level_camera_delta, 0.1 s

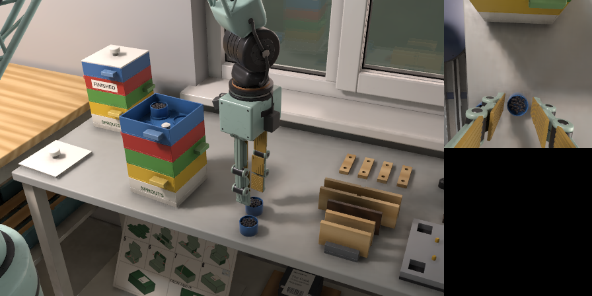R 45 673 919, 0 100 0, 58 0 81, 50. Base. Camera 739, -2 52 85, 100 3 0

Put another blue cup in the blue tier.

R501513500
